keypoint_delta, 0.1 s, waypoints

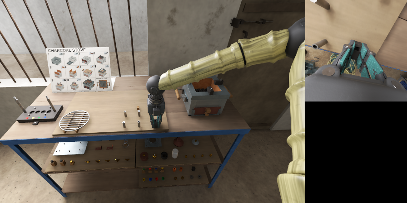R 16 580 532, 0 100 0, 100 0 7, 18. Base. Head -9 39. Camera 617, 0 64 77, 100 0 0

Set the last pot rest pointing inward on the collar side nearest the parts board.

R500492499518501502483501499 B500500500 E501500
